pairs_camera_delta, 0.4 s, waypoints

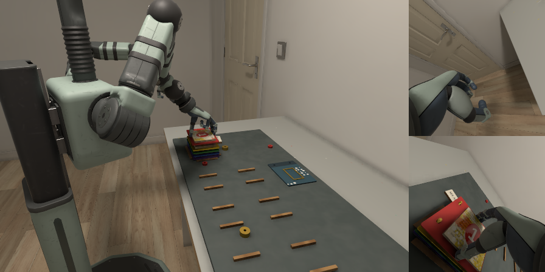R -8 -12 993, 3 93 36, 97 -11 20, 75, tips 13 -5 105, 19 83 106, 5 83 105, -9 36 46. L -200 -196 1331, 2 92 39, -68 30 -67, 17, tips 14 -19 90, 14 -60 91, 6 -36 63, -8 -34 56. Base. Camera 469, -2 -92 -39

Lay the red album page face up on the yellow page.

R: position x=+0 y=+5 z=+2 rotation rx=+0.8 ry=+0.1 rz=-0.2 grip=-14 thumb thumb_x=+0 thumb_y=+19 thumb_z=+2 index index_x=+0 index_y=-9 index_z=+2 middle middle_x=+0 middle_y=-10 middle_z=+1 ring ring_x=+0 ring_y=+0 ring_z=+0 | L: position x=+0 y=+0 z=+0 rotation rx=+0.0 ry=+0.0 rz=-0.1 grip=+1 thumb thumb_x=+0 thumb_y=+0 thumb_z=+0 index index_x=+0 index_y=+0 index_z=+0 middle middle_x=+0 middle_y=+0 middle_z=+0 ring ring_x=+0 ring_y=+0 ring_z=+0 | base forward=+0 left=+0 turn_left=+0.0
